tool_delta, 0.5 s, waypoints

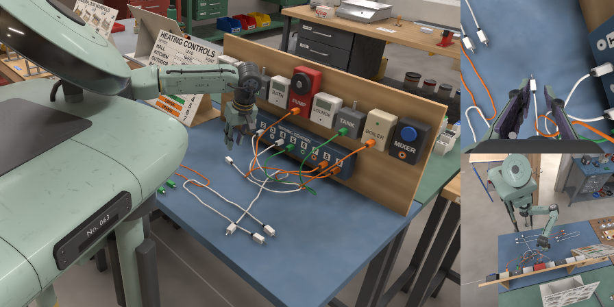R 45 624 1093, -11 96 25, 91 0 41, 26. Base. Camera 1558, 3 52 85, 100 -5 0

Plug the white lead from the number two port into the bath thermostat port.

R476491556504499486500
